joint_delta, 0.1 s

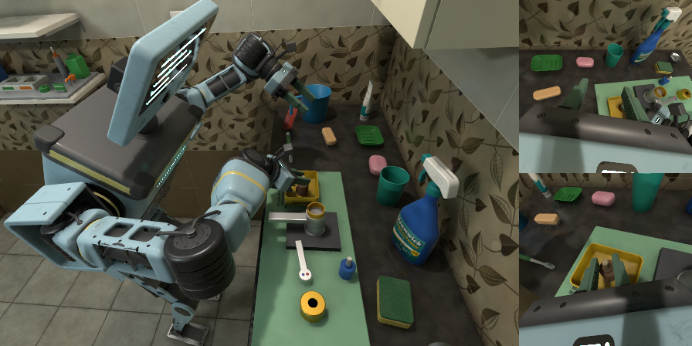R joints 136 14 -102 113 -137 57 82, 524 103 78, 63 51 -59, 63 -78 0, 24. L joints 131 56 -60 127 72 -89 -124, 517 222 260, 77 -16 -61, -20 -98 0, 60. Torso joints 331. Base. Camera 572 -519 662, -21 72 -67, 97 22 -7

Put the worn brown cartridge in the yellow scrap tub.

R500500500500500500500522
